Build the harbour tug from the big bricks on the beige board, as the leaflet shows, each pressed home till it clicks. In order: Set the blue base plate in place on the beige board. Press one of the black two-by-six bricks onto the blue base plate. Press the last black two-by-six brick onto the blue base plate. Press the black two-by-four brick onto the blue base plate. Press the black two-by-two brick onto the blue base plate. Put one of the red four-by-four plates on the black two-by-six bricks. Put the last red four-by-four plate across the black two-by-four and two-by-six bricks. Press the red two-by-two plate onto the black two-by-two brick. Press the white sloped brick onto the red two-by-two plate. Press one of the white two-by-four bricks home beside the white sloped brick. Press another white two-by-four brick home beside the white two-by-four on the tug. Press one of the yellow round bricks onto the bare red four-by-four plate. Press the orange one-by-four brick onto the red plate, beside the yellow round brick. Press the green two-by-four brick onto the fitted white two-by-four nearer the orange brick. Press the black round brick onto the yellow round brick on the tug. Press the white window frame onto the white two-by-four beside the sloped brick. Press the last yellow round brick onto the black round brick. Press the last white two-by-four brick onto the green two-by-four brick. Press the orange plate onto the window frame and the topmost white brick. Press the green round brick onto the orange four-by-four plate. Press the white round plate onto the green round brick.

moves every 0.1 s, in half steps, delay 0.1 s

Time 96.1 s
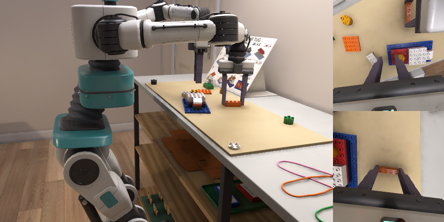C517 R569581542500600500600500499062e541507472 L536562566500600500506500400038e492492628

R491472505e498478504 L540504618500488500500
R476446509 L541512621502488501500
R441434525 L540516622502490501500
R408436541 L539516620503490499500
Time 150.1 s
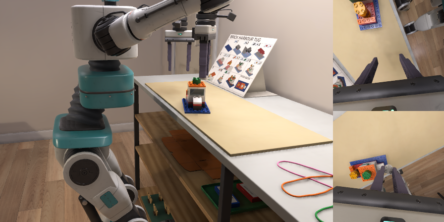C517 R535548514500600498466499406024e528483441 L516556591500600500400500500070e472497651

R485500594504458500500
R491506560503472499500
R496510529502486501500
R500508511
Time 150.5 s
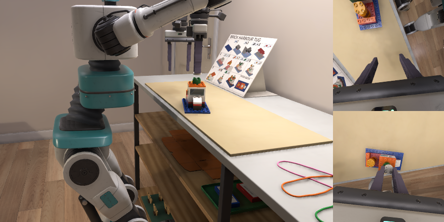C517 R531548535500600499499499400024e534480460 L516556591500600500400500500070e472497651

hold
hold
hold
R500506500501498498500
R499512502
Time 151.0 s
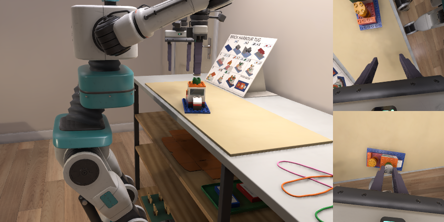C517 R531549536500600500500500400024e534481461 L516556591500600500400500500070e472497651

R497514501500498500500
R500514500
R500518500
R500522500
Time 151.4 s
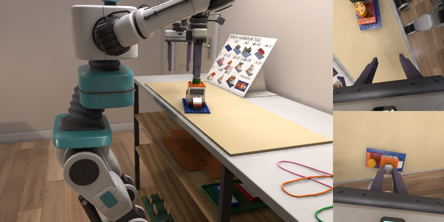C517 R530552536500600500502500400024e535482461 L516556591500600500400500500070e472497651

R500522500
hold
hold
R500508500
R500502500499500502513
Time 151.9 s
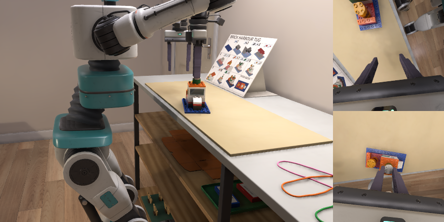C517 R530553536501600500502500400024e535483461 L516556591500600500400500500070e472497651

R500500500
hold
hold
hold
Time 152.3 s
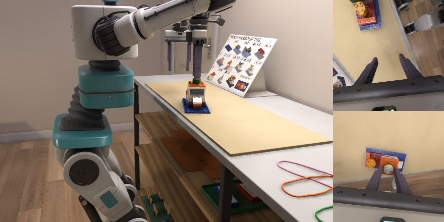C517 R530553536500600500502500400037e535483461 L516556591500600500400500499070e472497651

hold
R501494498
R502472490
R504450476
R513450436
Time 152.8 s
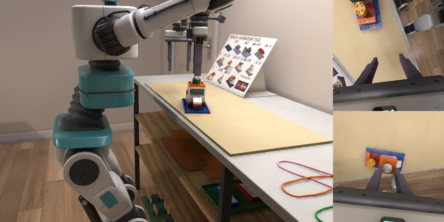C517 R531550535500600500502500400037e534482460 L516556591500600500400500500070e472497651

R522460396e470500399
R525474373e460512382
R524486371e455526384
R525498373e451538393
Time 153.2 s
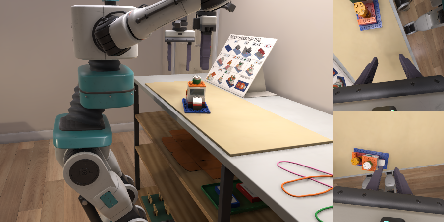C517 R535541512500600501501501400037e528482441 L516556591500600500400500500070e472497651

R523504381e449540408
R517510407
R511514439
R507510470
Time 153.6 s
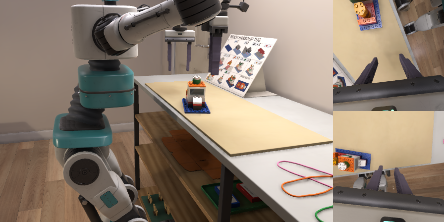C517 R540542489500600501501501400037e517491420 L516556590500600500400500500070e472497651

R502504490
hold
hold
hold
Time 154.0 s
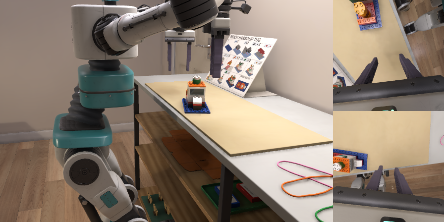C517 R540543487500600500502500400037e515493418 L516556591500600500400500499070e472497651

hold
hold
hold
hold
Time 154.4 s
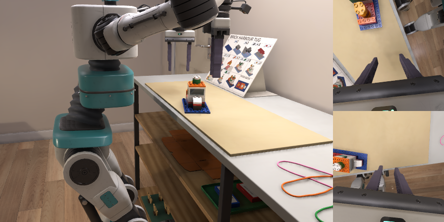C517 R540543487500600500502500400037e516492418 L516556591500600500400500500070e472497651

hold
hold
hold
hold
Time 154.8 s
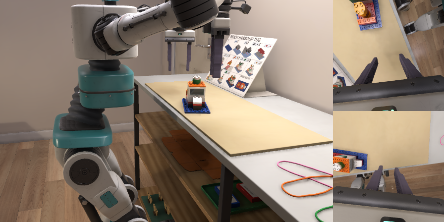C517 R540543487500600500502500400037e516492418 L516556591500600500400500500070e472497651

done
